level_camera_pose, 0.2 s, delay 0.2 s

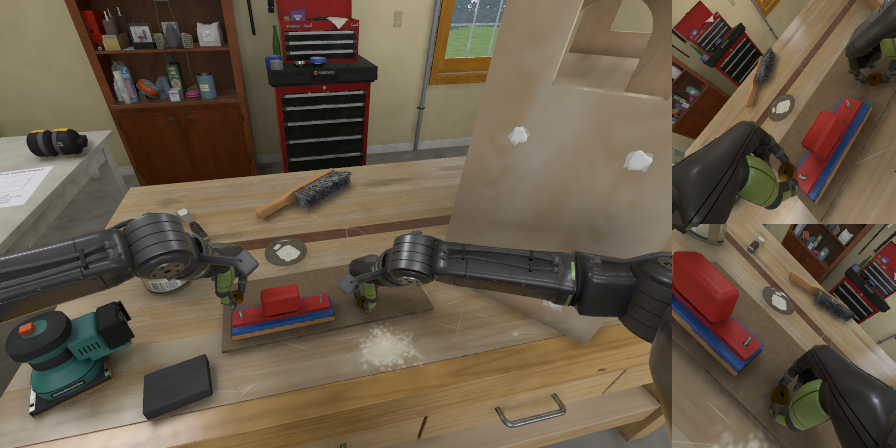R 55 522 445, -1 100 0, -43 0 90, 13, tips 15 27 125, 15 66 126, 6 43 74, -10 41 66, -21 39 60. L -179 447 395, 0 100 -1, -20 -1 -98, 12, tips 15 -27 124, 15 -64 125, 6 -45 63, -10 -43 56, -22 -42 51. Base. Head -12 36. Camera 552, 0 59 81, 100 0 0
R514630361499600500457500590013t500500500i500500500m500500500r500500500l500500500 L455612349500600499480499402012t500500500i500500500m500500500r500500500l500500500 B500500500 E500500

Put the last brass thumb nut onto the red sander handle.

R514630361499600500457500590000t501515496i502484495m500500497r500500497l501500497 L455612349500600499480499402000t501485496i502513496r500501500
